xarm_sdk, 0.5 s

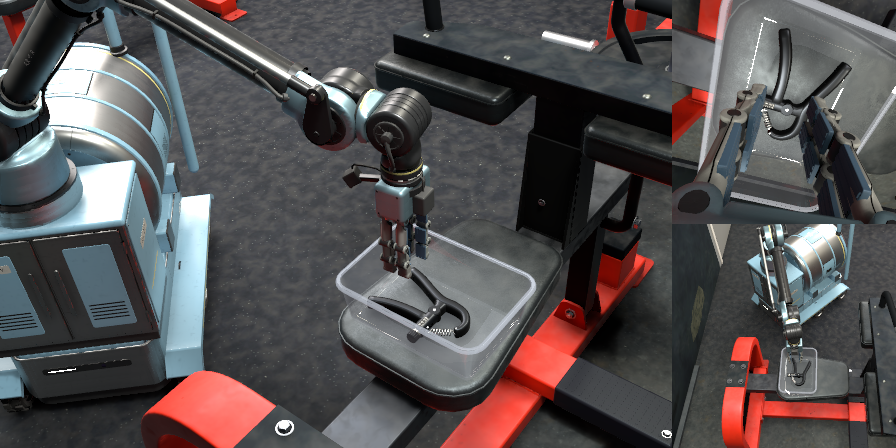R 702 737 146, 1 0 -100, -76 64 0, 42. Camera 1669 618 1016, -77 1 -63, 8 99 -9
arm.set_servo_cartesian([702.5, 737.3, 145.8, -179.8, 0.5, -130.2])
arm.set_gripper_position(296)

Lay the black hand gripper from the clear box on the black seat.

arm.set_servo_cartesian([705.5, 735.4, 49.2, -179.9, 0.5, -130.7])
